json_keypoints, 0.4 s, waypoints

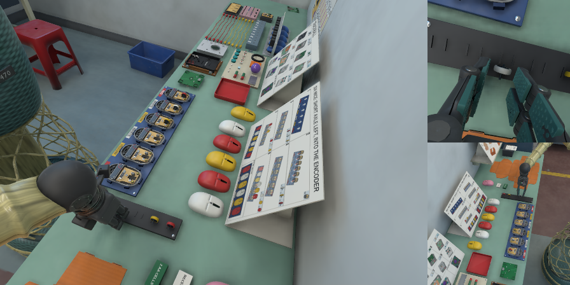R 600 -208 39, 2 21 -98, 100 -9 0, 34. Camera 837 -395 632, -7 66 -75, 96 25 13
{"arm": {"points": [597.9, -232.9, 156.9, 572.8, -205.9, 39.5, 626.7, -210.6, 39.4]}}

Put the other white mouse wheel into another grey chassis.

{"arm": {"points": [598.0, -232.4, 153.0, 585.1, -206.2, 35.7, 615.0, -209.1, 35.6]}}
